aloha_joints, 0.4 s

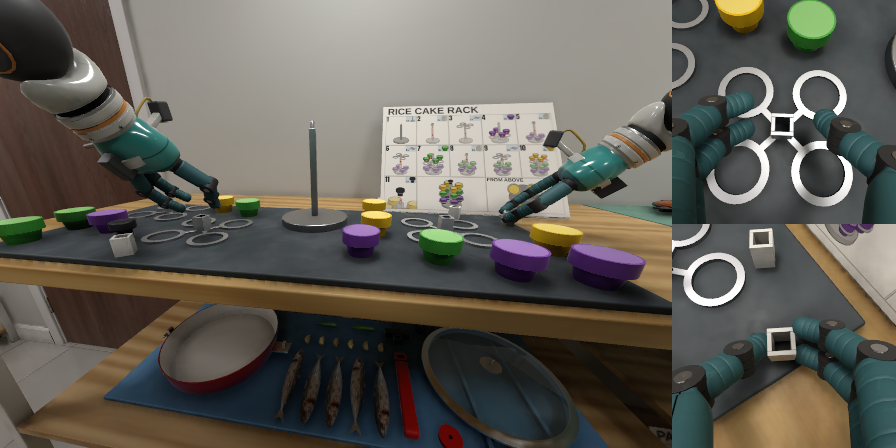R joints 83 98 -81 93 -39 35 -149, 568 -389 33, 48 49 -72, 71 -70 0, 16, tips 0 -18 145, 12 14 146, -12 14 146. L joints 109 77 -94 120 -131 49 -17, 591 186 66, 66 -18 -73, -26 -97 0, 44, tips 0 31 146, 12 -30 147, -12 -30 147. Torso joints 417. Camera 193 -10 143, 95 -10 -30, -11 -99 0
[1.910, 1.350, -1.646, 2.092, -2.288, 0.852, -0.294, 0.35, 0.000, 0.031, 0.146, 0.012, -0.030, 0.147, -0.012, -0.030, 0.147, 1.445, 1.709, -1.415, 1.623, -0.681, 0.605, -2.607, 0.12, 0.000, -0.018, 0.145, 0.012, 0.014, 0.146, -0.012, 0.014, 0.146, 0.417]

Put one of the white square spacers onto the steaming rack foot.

[1.910, 1.350, -1.646, 2.091, -2.288, 0.851, -0.295, 0.35, 0.000, 0.031, 0.146, 0.012, -0.030, 0.147, -0.012, -0.030, 0.147, 1.594, 1.756, -1.443, 1.800, -0.990, 0.555, -2.149, 0.01, 0.000, -0.012, 0.143, 0.012, 0.009, 0.144, -0.012, 0.009, 0.144, 0.417]
